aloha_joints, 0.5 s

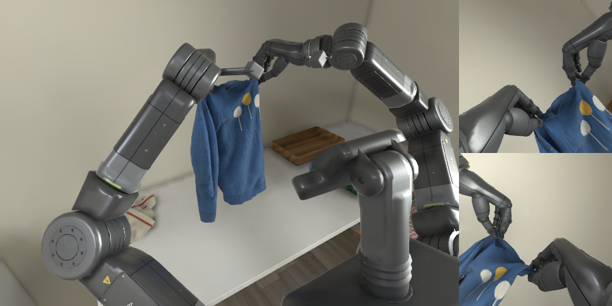R joints 143 37 -70 91 80 -63 38, 561 -67 494, 57 33 -76, 65 38 65, 0, tips 14 36 125, 21 51 126, 3 51 128, -13 47 121, -28 49 110. L joints 135 31 -56 92 67 -77 41, 561 66 494, 59 -27 -76, -69 32 -65, 0, tips 15 -39 125, 21 -54 127, 3 -53 126, -12 -47 122, -28 -49 110. Torso joints 114. Base. Camera -15 298 675, 77 -37 -51, -46 -89 -5
[2.356, 0.541, -0.982, 1.610, 1.171, -1.343, 0.707, 0.00, 0.015, -0.039, 0.125, 0.021, -0.054, 0.127, 0.003, -0.053, 0.126, -0.012, -0.047, 0.122, -0.028, -0.049, 0.110, 2.503, 0.642, -1.229, 1.591, 1.398, -1.104, 0.656, 0.00, 0.014, 0.036, 0.125, 0.021, 0.051, 0.126, 0.003, 0.051, 0.128, -0.013, 0.047, 0.121, -0.028, 0.049, 0.110, 0.114, 0.000, 0.000, 0.000]

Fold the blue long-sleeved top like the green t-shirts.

[2.311, 0.483, -0.997, 1.471, 1.091, -1.223, 0.629, 0.00, 0.020, -0.079, 0.104, 0.019, -0.030, 0.115, 0.005, -0.040, 0.120, -0.012, -0.047, 0.122, -0.028, -0.049, 0.110, 2.438, 0.590, -1.231, 1.442, 1.356, -1.000, 0.550, 0.01, 0.020, 0.077, 0.104, 0.019, 0.029, 0.115, 0.005, 0.036, 0.119, -0.013, 0.047, 0.121, -0.028, 0.049, 0.110, 0.114, 0.000, 0.000, 0.000]
